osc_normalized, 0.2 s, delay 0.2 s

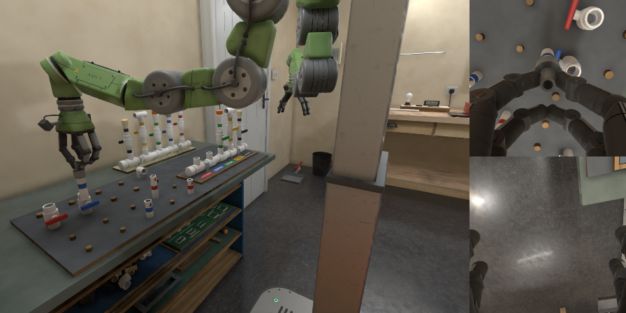R 263 -542 249, 0 -1 -100, 99 -16 0, 126, tips 18 -74 147, 18 74 147, -18 74 147, -18 -74 147. L 565 356 191, -1 1 -100, 97 26 0, 9, tips 19 12 147, 18 -13 146, -18 -6 143, -18 5 144. Base. Camera -162 664 417, 52 -80 -31, -84 -54 -2

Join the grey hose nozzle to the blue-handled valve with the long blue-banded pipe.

[-0.002, -0.001, 0.000, 0.000, 0.000, 0.000, -1.00, 0.000, 0.000, 0.000, 0.000, 0.000, 0.000, 0.000, 0.000, 0.000, 0.000, 0.000, 0.000, 0.007, -0.017, 0.008, 0.000, 0.000, 0.000, 1.00, 0.000, 0.000, 0.000, 0.000, 0.000, 0.000, 0.000, 0.000, 0.000, 0.000, 0.000, 0.000, 0.000, 0.000, 0.000]
